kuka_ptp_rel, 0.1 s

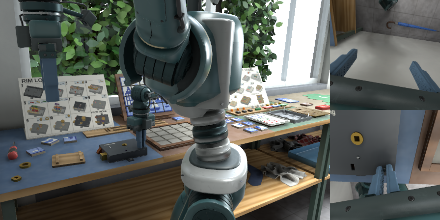R joints 22 63 -58 136 -131 88 95, 255 -233 45, 0 -1 -100, -49 -87 1, 8. L joints 18 128 4 137 133 -79 78, 252 299 359, -1 -1 -100, -64 76 0, 110. Torso joints 446. Base. Camera -84 737 452, 24 -94 -25, -97 -25 2

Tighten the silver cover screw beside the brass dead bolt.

R: PTP_REL {A1 -2.03, A2 0.01, A3 2.32, A4 -0.03, A5 0.10, A6 -0.04, A7 10.56}
R: GRIP(0.0)
